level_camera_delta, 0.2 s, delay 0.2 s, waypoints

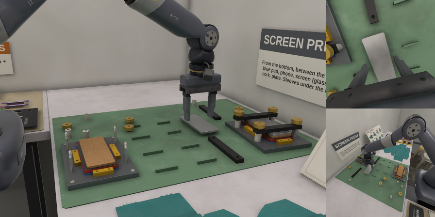R 109 281 808, 0 100 0, -92 0 -39, 68. Base. Camera 320, 0 31 95, 100 -1 0

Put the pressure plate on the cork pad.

R500518502500500500500 B500500500
